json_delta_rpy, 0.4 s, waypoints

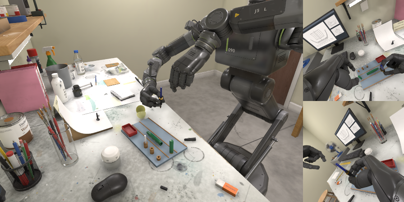R 506 -55 143, -9 98 -16, 100 9 -1, 6, tips 16 35 124, 24 57 125, 6 56 125, -10 43 56, -22 42 51. L 507 57 248, 2 -18 -98, -100 -3 -2, 12, tips 15 -28 124, 15 -66 125, 6 -43 74, -10 -40 66, -21 -39 60. Base. Camera 898 478 511, -48 -73 -48, -82 57 -4

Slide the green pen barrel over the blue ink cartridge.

{"right": {"position": {"x": 0.2, "y": 0.2, "z": 0.3}, "rotation": {"roll": 0.1, "pitch": 0.0, "yaw": 0.0}, "grip": 0.00, "thumb": {"thumb_x": 1.5, "thumb_y": 15.7, "thumb_z": -5.7}, "index": {"index_x": -1.9, "index_y": -6.7, "index_z": -2.3}, "middle": {"middle_x": -0.8, "middle_y": -8.7, "middle_z": -4.0}, "ring": {"ring_x": -0.2, "ring_y": 0.2, "ring_z": -0.1}, "little": {"little_x": 0.4, "little_y": 0.0, "little_z": -0.1}}, "left": {"position": {"x": 0.3, "y": 0.1, "z": -0.1}, "rotation": {"roll": 0.1, "pitch": 0.0, "yaw": 0.0}, "grip": 0.32, "thumb": {"thumb_x": 0.0, "thumb_y": 17.0, "thumb_z": 2.0}, "index": {"index_x": 0.5, "index_y": -18.3, "index_z": 2.6}, "middle": {"middle_x": -0.5, "middle_y": -7.1, "middle_z": 23.1}, "ring": {"ring_x": -0.1, "ring_y": 0.0, "ring_z": 0.2}, "little": {"little_x": 0.4, "little_y": 0.0, "little_z": 0.0}}, "base": {"forward": 0.0, "left": 0.1, "turn_left": 0.0}}
